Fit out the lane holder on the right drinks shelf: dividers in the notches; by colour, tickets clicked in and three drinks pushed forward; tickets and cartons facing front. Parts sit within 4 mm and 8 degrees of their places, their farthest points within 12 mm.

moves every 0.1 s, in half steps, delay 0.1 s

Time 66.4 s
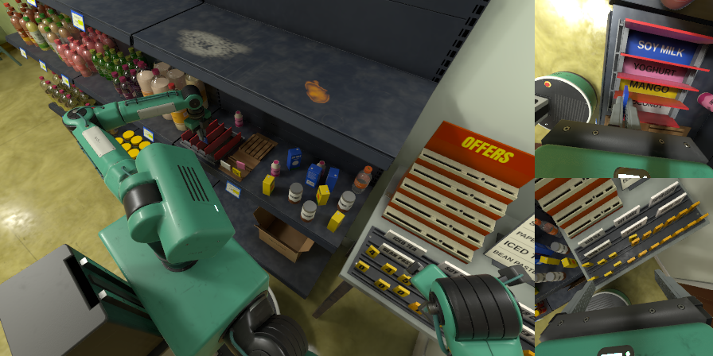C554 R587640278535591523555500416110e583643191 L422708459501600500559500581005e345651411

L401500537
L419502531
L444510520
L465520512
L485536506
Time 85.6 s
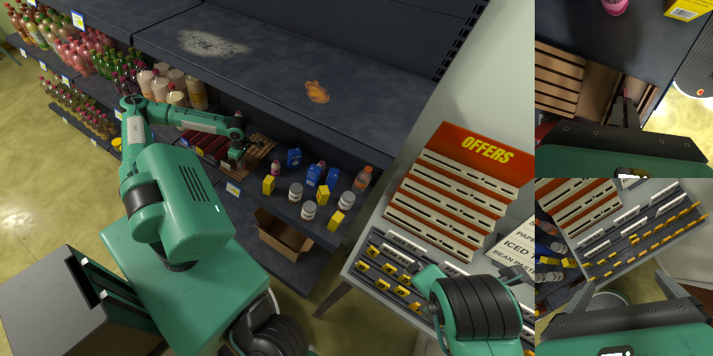C554 R587640278535591523555500416110e583643191 L474723431500600499458499409005e383655437

L496438500500496500500
L490432503500486500500
L481440506500474500500
L467460514500456500500
L458480519500440500500
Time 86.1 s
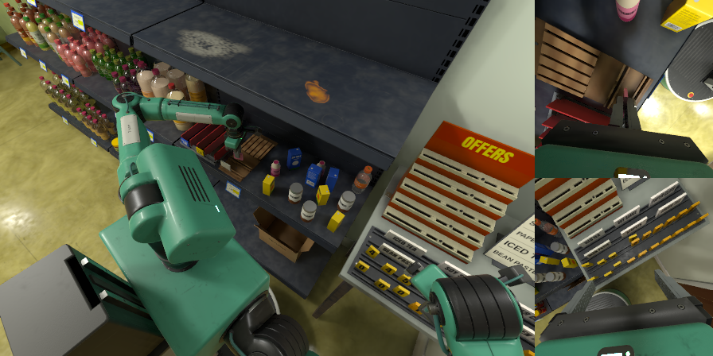C554 R587640278535591523555500416110e583643191 L469708433500600499483499401005e378652435

L448492524498426500500
L442498526498420500500
L440500526500416500500
L442500526500416502500
L442500526500416502500
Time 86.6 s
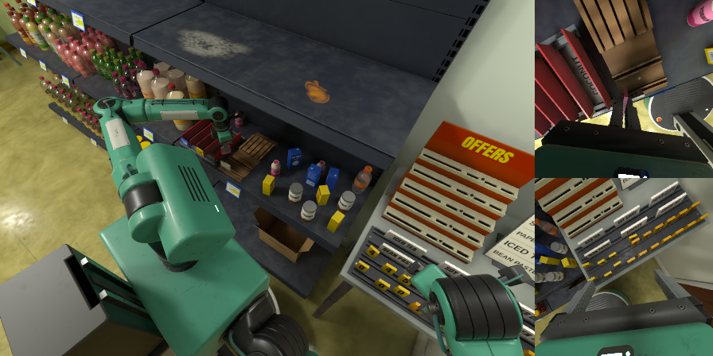C554 R587640278535591523555500416110e583643191 L455708440500600499549499413005e364652427

L442498526500416500500
L440498524502416500500
L440500524500416500500
L440500526500416500500
L442498526500416500500
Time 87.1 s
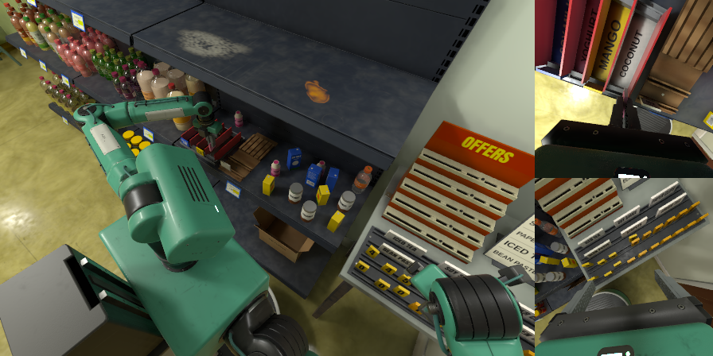C554 R587640278535591523555500416110e583643191 L440708447500600499596499474005e352652418

L440498526500414500500
L442498526500416500500
Re502500500 L442498526500416502500e471504471
L442498524500418502500
L448498524502424500500
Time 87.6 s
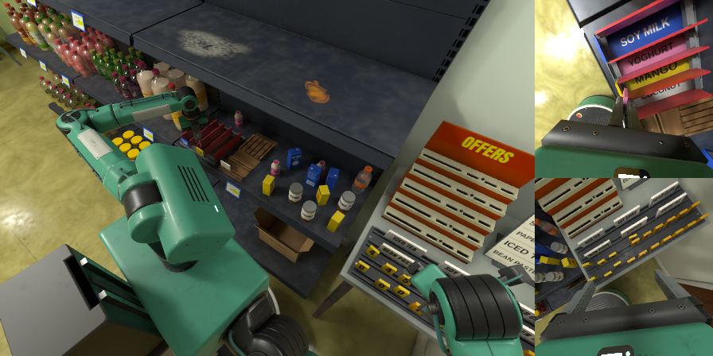C554 R587640278535591522555500416110e583643191 L422708455500600499583500556005e343652409

L454502519502434500500
L465510514500450500500
L477522509500468500500
L488538503500484500500
L494548501500494500500
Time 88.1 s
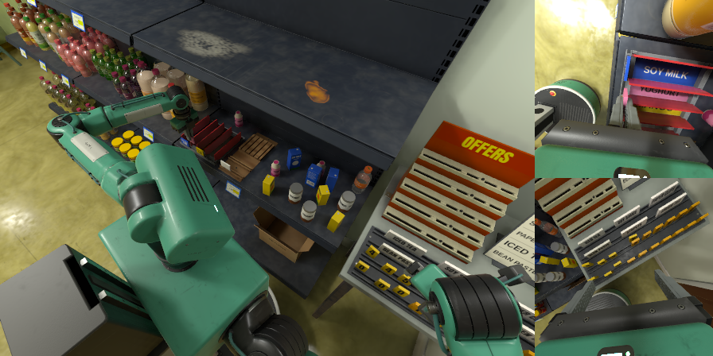C554 R587640278535591523555500416110e583643191 L416714458500600499559500581005e340652405

L498538500
L500524498
L500510498
hold
hold
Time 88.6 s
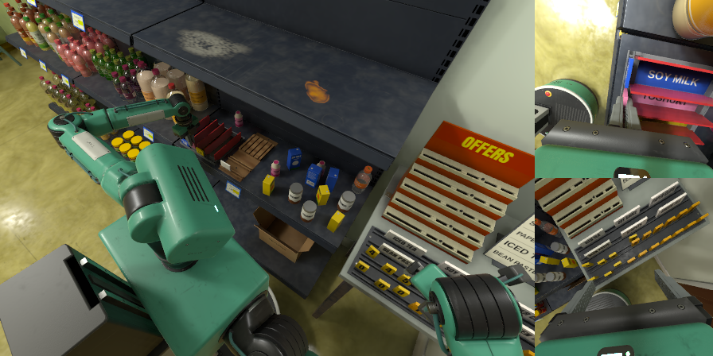C554 R587640278535591523555500416110e583643191 L416719458500600499559500581005e340652406

L500502500
L500508500
L500512498
L500510498
L500510498
L498510498
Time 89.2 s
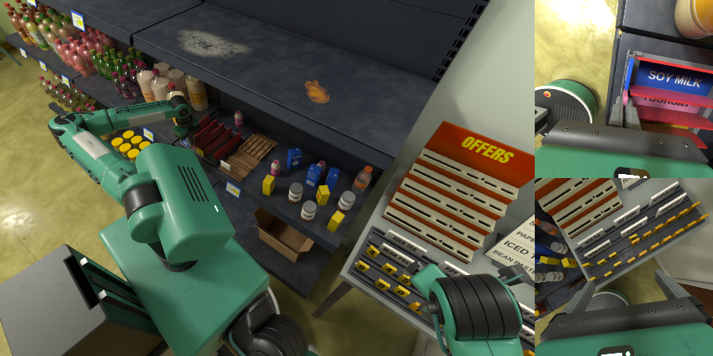C554 R587640278535591523555500416110e583643191 L416722458500600499559500581005e341652406

L498512498
L500512498
L500512500
L500508500
L500506498
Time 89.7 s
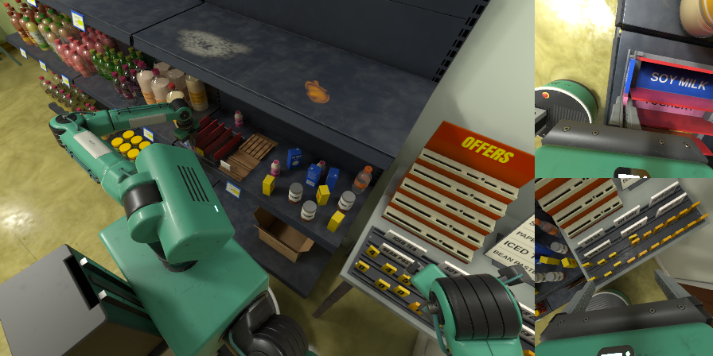C554 R587640278535591523555500416110e583643191 L416725458500600500559500581005e341651407

hold
L500504500
hold
L500506500
L500512500
L500518500
L500524500
